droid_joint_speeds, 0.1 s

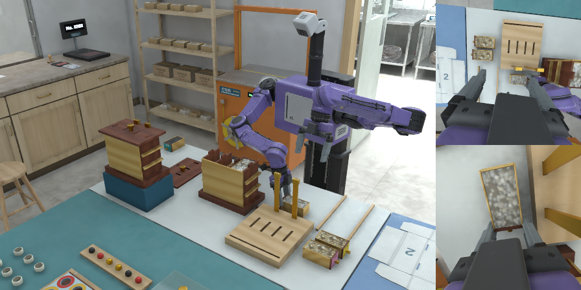R joints 67 -5 101 73 -79 -102 6, 442 167 42, -3 20 -98, 98 18 0, 56. L joints 133 70 73 112 61 114 -172, 485 313 325, 32 2 -95, 7 -100 0, 94. Torso joints 719. Base. Camera 1580 1065 1009, -59 -68 -44, -74 67 -3

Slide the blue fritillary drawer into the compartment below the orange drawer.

[0.03, -0.01, 0.17, 0.05, 0.09, -0.25, 0.13, 0.51, -0.02, 0.01, 0.00, 0.01, 0.00, -0.02, 0.02, 0.01, 0.009, 0.000, 0.000, 0.00]
